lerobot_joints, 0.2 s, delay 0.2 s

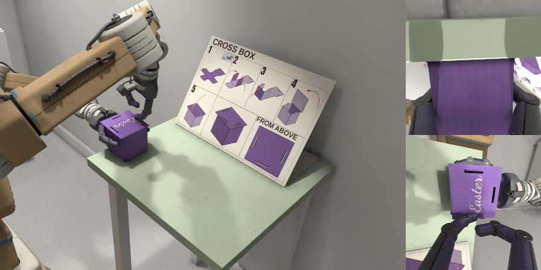R joints 114 7 -113 67 -63 34 66, 486 -81 901, 0 27 -96, -2 96 27, 0, tips 0 1 145, 0 11 108. L joints 53 13 -67 64 -27 36 -52, 445 -94 855, 2 -100 0, 100 2 -1, 91, tips 0 55 146, 0 -53 148. Torso joints 402. Base. Camera -85 -808 1454, 64 54 -55, 68 -73 7
{"right_j1.pos": 114.2, "right_j2.pos": 6.9, "right_j3.pos": -113.0, "right_j4.pos": 67.4, "right_j5.pos": -63.3, "right_j6.pos": 33.9, "right_j7.pos": 65.9, "right_grip.pos": 0, "right_thumb_x.pos": 0.0, "right_thumb_y.pos": 0.7, "right_thumb_z.pos": 145.4, "right_index_x.pos": 0.0, "right_index_y.pos": 10.9, "right_index_z.pos": 108.3, "left_j1.pos": 52.5, "left_j2.pos": 13.1, "left_j3.pos": -67.3, "left_j4.pos": 64.0, "left_j5.pos": -26.6, "left_j6.pos": 35.8, "left_j7.pos": -51.8, "left_grip.pos": 72, "left_thumb_x.pos": 0.0, "left_thumb_y.pos": 54.9, "left_thumb_z.pos": 146.1, "left_index_x.pos": 0.0, "left_index_y.pos": -52.8, "left_index_z.pos": 147.9, "t1.pos": 402.2, "forward.pos": 0.0, "left.pos": 0.0, "turn_left.pos": 0.0}

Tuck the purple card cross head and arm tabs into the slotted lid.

{"right_j1.pos": 113.8, "right_j2.pos": 6.9, "right_j3.pos": -113.2, "right_j4.pos": 67.4, "right_j5.pos": -63.2, "right_j6.pos": 33.6, "right_j7.pos": 66.0, "right_grip.pos": 3, "right_thumb_x.pos": 0.0, "right_thumb_y.pos": -8.9, "right_thumb_z.pos": 149.7, "right_index_x.pos": 0.0, "right_index_y.pos": 11.5, "right_index_z.pos": 108.1, "left_j1.pos": 52.6, "left_j2.pos": 12.7, "left_j3.pos": -67.3, "left_j4.pos": 63.9, "left_j5.pos": -26.5, "left_j6.pos": 35.5, "left_j7.pos": -51.7, "left_grip.pos": 72, "left_thumb_x.pos": 0.0, "left_thumb_y.pos": 55.4, "left_thumb_z.pos": 146.0, "left_index_x.pos": 0.0, "left_index_y.pos": -52.3, "left_index_z.pos": 145.5, "t1.pos": 402.0, "forward.pos": 0.0, "left.pos": 0.0, "turn_left.pos": 0.0}
